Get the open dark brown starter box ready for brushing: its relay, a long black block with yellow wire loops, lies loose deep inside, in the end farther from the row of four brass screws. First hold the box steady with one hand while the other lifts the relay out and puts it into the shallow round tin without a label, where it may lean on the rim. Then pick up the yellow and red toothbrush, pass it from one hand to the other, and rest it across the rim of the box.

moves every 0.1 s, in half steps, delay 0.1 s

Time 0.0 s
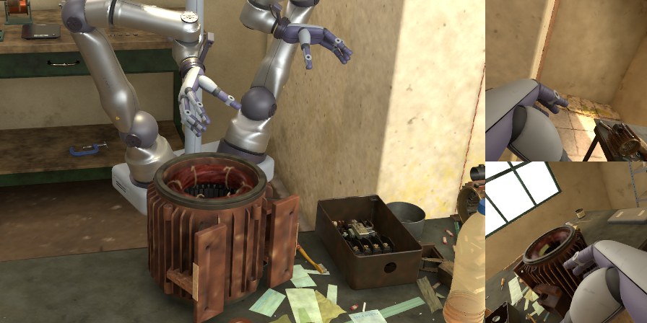C526 R495654637572549451441506420106t516488636i528615637m506616638r482616634 L567642714545556431412515455106t517512636i528385637m506384638r482384634

hold
Lm500501500
Lm500519500r501510502
Lm500542495r504541499
Lm500564476r506569479
Li500501500m500559461r505568459
Lr503541464
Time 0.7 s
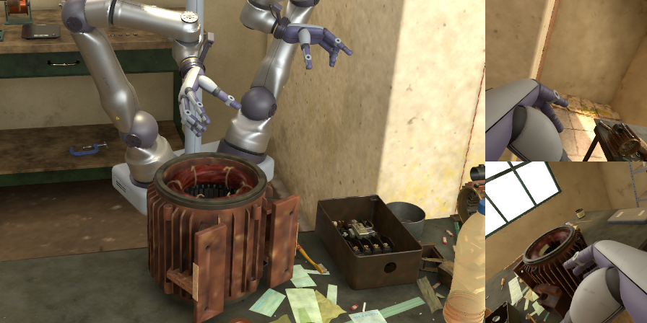C526 R495654637572549451441506419106t516488636i528615637m506616638r482616634 L567642714545556431412515455078t516512636i528385637m506450617r488452616

Lr501515479
Lr500505490
Lr500503491
Rm500498500
Rm500480500r501490502
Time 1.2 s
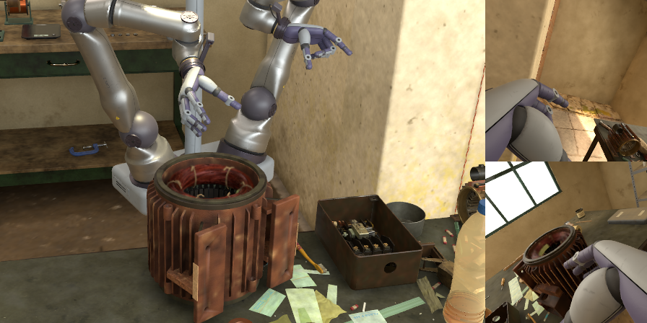C526 R496654637572549451441506419106t516488636i528615637m506615638r482616634 L567642714545556431412515455071t517512636i528386637m505464599r489469589

Rm500458495r504459498
Rm500436476r506431479
Rm500442461r505432459
Rr503460464
Rm500487482r501483474
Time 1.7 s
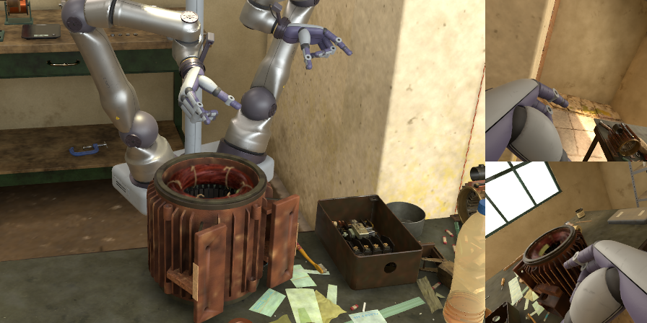C526 R496654637572549451441506419073t517488636i528615637m506540604r489536601 L567642714545556431412515455071t517512636i528386637m506464599r489469588

Rr500495488
Ri500499500r500497493 Li500501500
R505500497498498502500t500506501i499494501 L497492485496504499500t500495501i499507501
R510502494495496505500t500511501i499488501 L497478460493510496500
R515504489491496510500t500512501i499486501r500500499 L494466437487514493500t500494501
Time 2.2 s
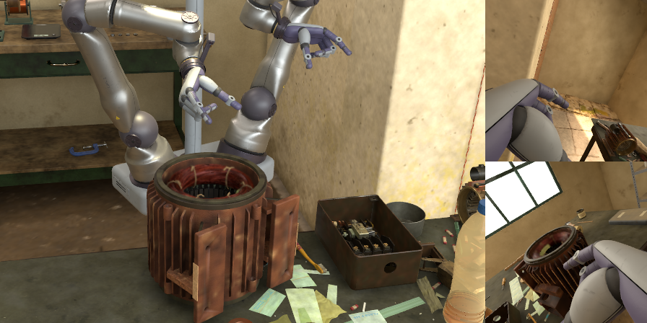C526 R497654636572549451442503418062t517494637i528608638m506537599r489531589 L566639710543553428411515457064t517508637i528392638m506464599r489469588

R520502484491494512500t500512500i499489500 L489456422484520490500t500495501i500504501m500500499
R525502481489492514500t500512500i499490500 L487450415482522488500t500498500i500501500
R527506481486492515500t500511500i499490500 L485446414483524486500i500499500
R531508482486490515500t500512500i499490500 L483446414485524486500
R530506484488490518500t500511500i499490500 L480444416485526486500
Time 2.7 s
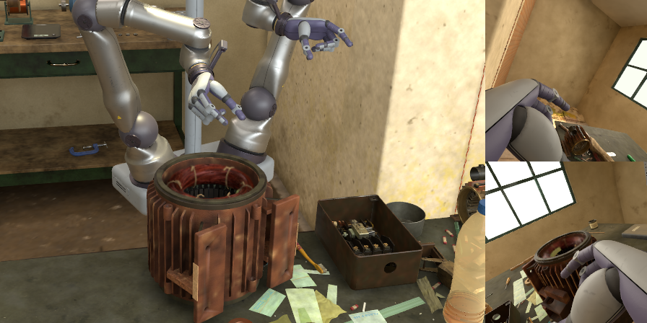C526 R504656632569553451449487415035t517512637i526590639m506537599r489531588 L562625687532538413406520473060t517505637i528393638m505464598r489469588

R528506484488490518500t500510500i499489500 L476444415485526484500
R530508484488490516500t500508500i500494500 L474442414484526482500
R529510482488490516500t500501500i500495500 L471444413486528480500
R530510484488488518500t500502500 L470444415486528478500
R530510486488488516500i500495499m500499499r500500499 L468448417488528479500
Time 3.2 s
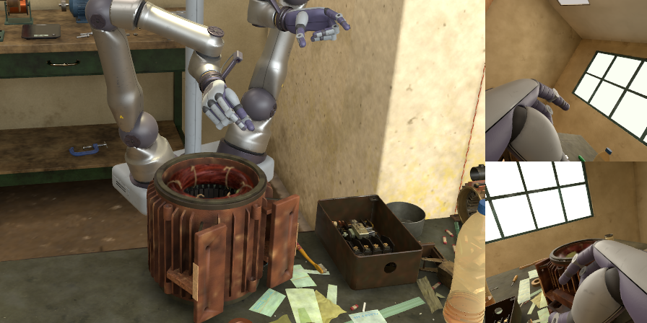C526 R511658627564559451462469413021t517521637i525579639m505537599r489531588 L555610663515523404406534494061t517505637i528392638m506464598r489469588

R529512488488488516500i500499500m500500499r500500501 L464450416491530477500
R529514488488490516500r500500501 L463454418491530475500
R529514488490490516500 L460460421494528474500
R531514489490488516500i500501500 L460468423496528472500
R529514488488488516500 L462474426496528472500
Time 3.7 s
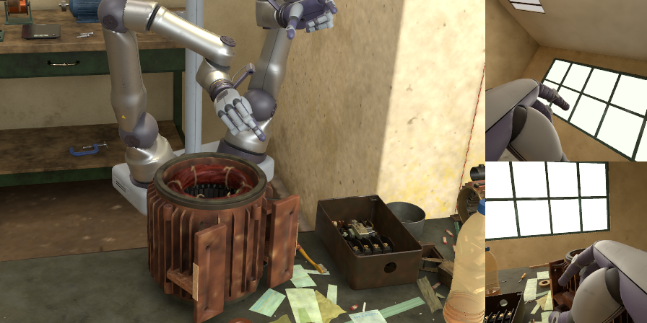C526 R520662624560563451477456413019t517523637i525579639m505537598r489531589 L544598640493517402417554515061t517505637i528392638m506464598r489469588

R531514489488488518500 L465482428498528473500
R531516491490488518500 L465488430500528471500
R529516490490488516500 L468498435505526470500
R529516490490486516500 L470508436507524471500
R528516492492486517500 L474514441507524471500
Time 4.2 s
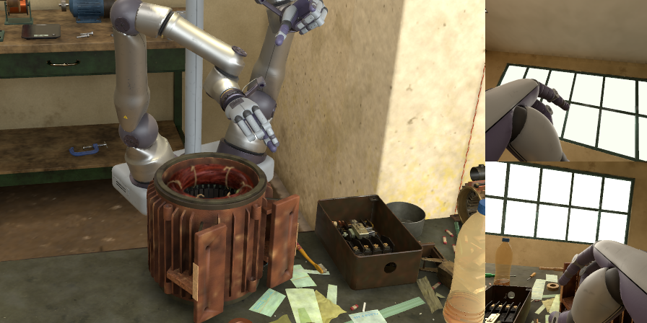C526 R528667621555568452495444417019t517523637i525579638m506537598r489531589 L534596622474524407441572535061t517505637i528393638m506464598r489469588

R528518492490488516500 L479524440509522471500
R528516494490488516500 L484532445511520472500
R526516494490488516500 L490540446513520470500
R526518494490486516500 L497546448515520471500
R528518494492486517500 L503554451517518471500
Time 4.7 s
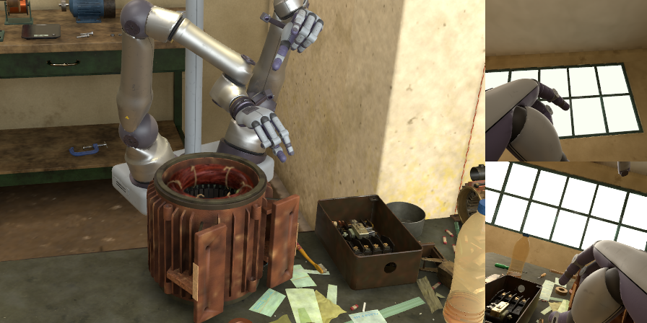C526 R535672619550572452515438423019t517523637i525579638m505537598r489531589 L530607607466544417472579554061t517505637i528393638m505464598r489469588

R526518494492488517500 L510560455519514471500
R526522494490488516500 L520568457519512471500
R524526495490486516500 L529574462520512474500
R524530495490486516500 L537580465522512474500
R524534493490488516500 L542584470525510473500
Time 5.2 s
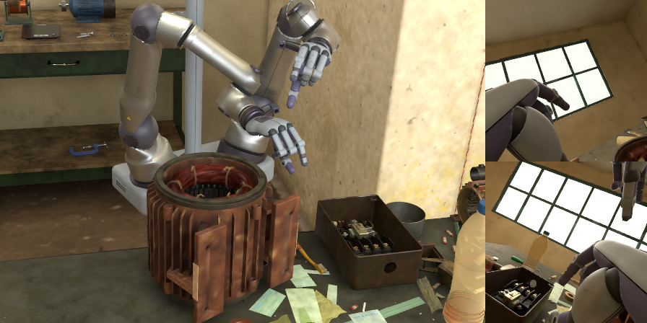C526 R542678618544575451534435432019t517523637i525579638m505537598r489531589 L536628597470567432500571571061t517505637i528393638m505464598r489469588

R524542493490488516500 L549588476527508473500
R519550496493488515500 L551588483528506476500
R515552497495490511500 L552588487528504478500
R510544500497494505500 L555586494527504481500
R506536501 L556590498527502481500
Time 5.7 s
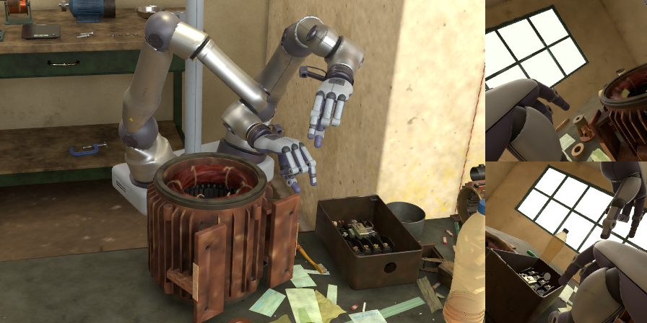C526 R547691617540577450548436440019t517523637i525579638m506537598r489531589 L551653593483587454518548586061t517505637i528393638m505464598r489469588

R502522502 L557588503529502482500
R500508500500500500500 L556588507530502484500
L557590511530500486500
L552588516529500488500
L540582513527500492500
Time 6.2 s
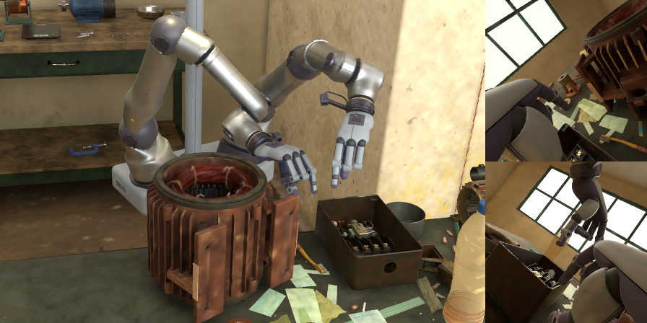C526 R547694617540577450548436440019t517523637i525579638m505537598r489531589 L567678597496598480524521595061t517505637i528393638m506464598r489469588

L526568510519500496500
L511542505513500499500
L504518501
L500502500
hold
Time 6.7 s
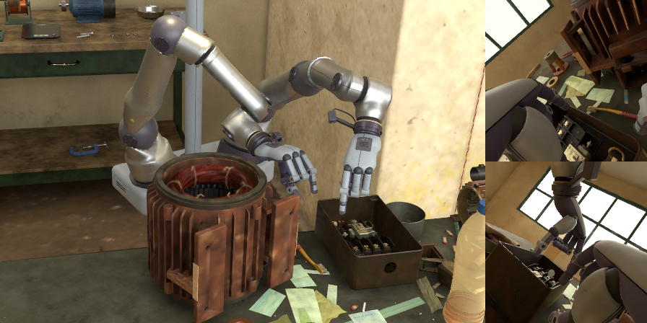C526 R547694617540577450548436440019t517523637i525579638m506537598r489531589 L571688599497599490524510596061t517505637i528393638m505464598r489469588

Rt500501500i500498500
R510502494t500502500r500500499
R527506488t500506499i499494499m500499498r500499497
R532516487500498500500t500503500i500497500m500500501r500500499
R523524489t500503499i500496499m500499500
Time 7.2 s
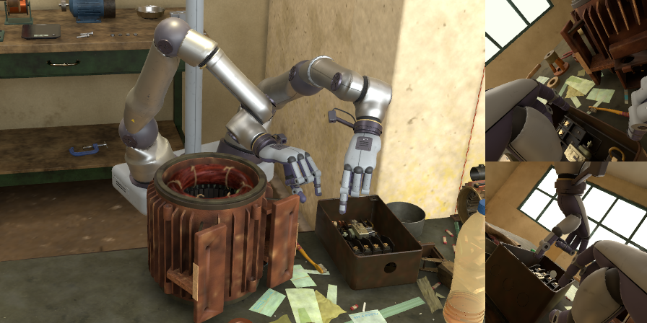C526 R551695615541577450548436440012t517527637i525574638m505536597r489530587 L571687599497599490524511596061t517505637i528393638m505464598r489469588

R512530492t500505499i500494499m500498496r500499496
R505530497t500504500i500495500m500500501r500500501
R502522498m500501501
Rt499502501i500503501
Rt499503500i500502500
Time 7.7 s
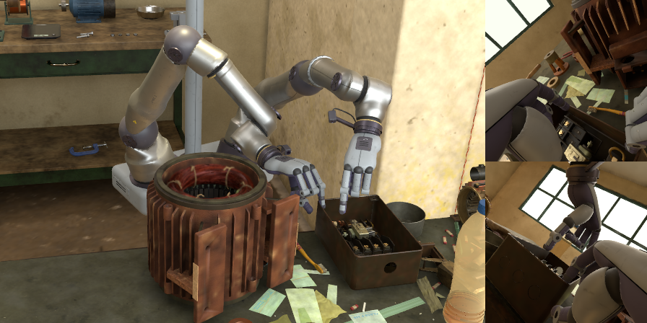C526 R553701614541577451548436440007t517531637i524572638m505536598r489530588 L571687599497599490524511596061t517505637i528393638m505464598r489469588

Rt499504500
Rt500505500 L498510502500498498500
L494526507503498497500
Rt500504500 L494534507503500497500
Rt500504500 L497534505502500498500
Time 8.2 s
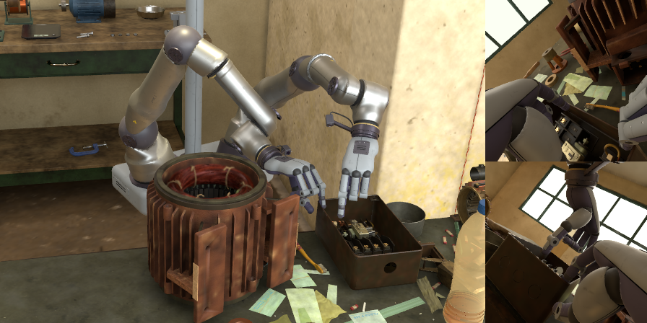C526 R553701614541577451548436441002t516536637i524573638m505537598r489530588 L570692600499600491524509597061t517505637i528393638m506464598r489469588

Rt500504500 L497532503
Rt500505500 L500528502500500498500
Rt500505500 L500522502
Rt500506500
Rt499507499m500499500
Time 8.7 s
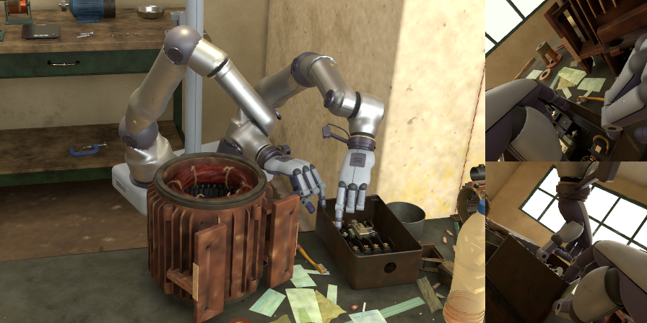C526 R553701614541577451548436441000t517540638i524573638m506537599r489530588 L569699601500600492524508597061t517505637i528393638m506464598r489469588

Rt499507499
Rt499506498i499495499m500499499r500500499
R502500498t499508497i499492498m500498495r500499495
R505500497t499506498i499494499
R507500495t499506498m500498495r500499495
R507500495i500497499m500498495r500499495
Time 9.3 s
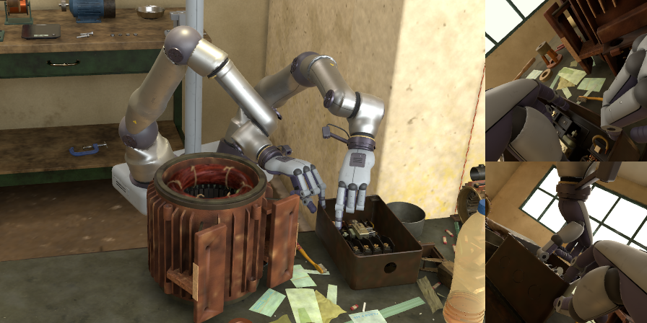C526 R554701614541577451549436440000t517542637i524570638m506537597r489530583 L569698601500600492524508597061t517505637i528393638m505464598r489469588

Rm500498495r500499495
Rt500508497i500497499m500498495r500499495
Ri500496499m500498495r500499495
R502500498m500498495r500500496
Ri500497499m500498495r500500496
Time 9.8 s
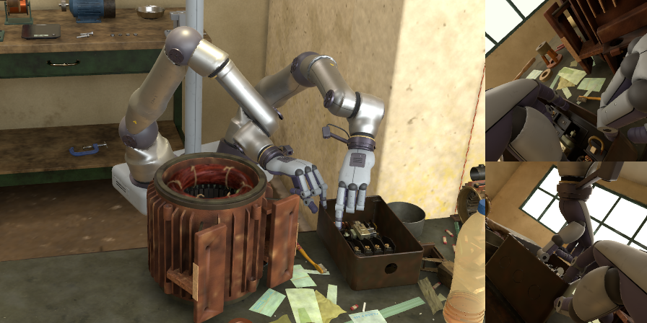C526 R554701614541577451549436440000t517543637i524570638m505536595r489528575 L569698601500600492524508597061t517505637i528393638m505464598r489469588

hold
Rt500505499i500499500m500498495r500500501
Rm500498495r500500503
Ri500498500r500500504
Rm500498496 L502508498500504500500
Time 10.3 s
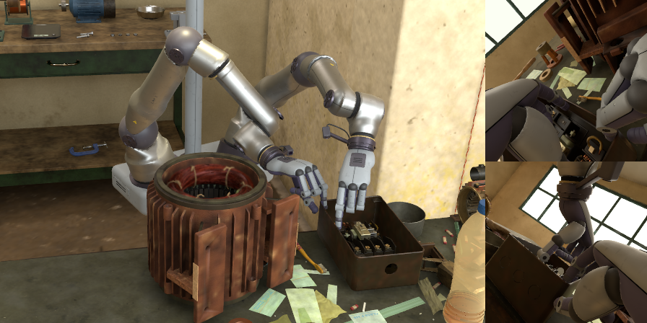C526 R555701614541577451548436440000t517542637i524571638m506535592r489528576 L569698601500600492524508597060t517505637i528393638m506464598r489469588

L506520499500508500500
L508530500502510500500
L506528501
L502530500500502500500
L502526500
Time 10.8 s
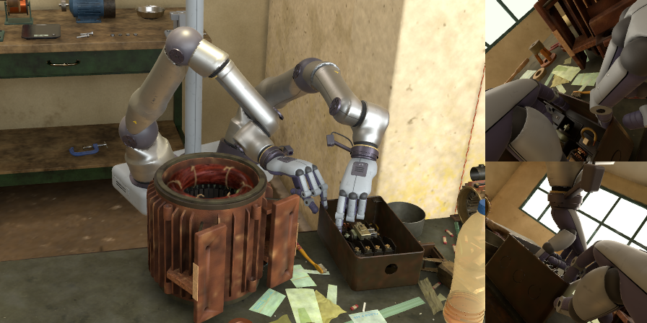C526 R555701613541577451548436440000t518543637i524571638m505534590r489528577 L571705601500600493529507595060t517505637i528393638m505464598r489469588

L502526500
L500526500
L498520500t500499500
L498510502t500494501i500505501m500501499r500501498
L500502502500500498500t500489501i499510501m500502495r500502495
